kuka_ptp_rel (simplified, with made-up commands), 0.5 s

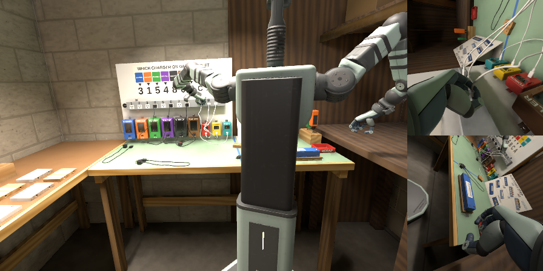R joints 152 36 -46 117 -37 -34 -103, 332 -380 174, 0 0 -100, 42 91 0, 14, tips 14 21 90, 14 58 91, 5 37 62, -9 33 55. L joints 128 47 -27 51 -64 -34 -85, 559 531 280, 58 21 -79, -33 94 0, 0, tips 16 -34 89, 16 -41 90, 6 -37 54, -8 -34 49. Torso joints 829. Base. Camera -820 -64 447, 89 38 -25, 38 -92 -5

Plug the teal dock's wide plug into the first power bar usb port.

R: PTP_REL {A1 -0.07, A2 0.01, A3 0.11, A4 -0.08, A5 0.03, A6 0.00, A7 0.08}
R: GRIP(14.2)
L: PTP_REL {A1 -1.07, A2 0.38, A3 1.94, A4 -1.86, A5 0.40, A6 -1.21, A7 0.73}
L: GRIP(0.6)
L: SET_index({index_x -0.1, index_y 0.2, index_z -1.4})
L: SET_middle({middle_x 0.0, middle_y -1.0, middle_z -0.4})
L: SET_ring({ring_x -1.0, ring_y -1.8, ring_z -1.3})
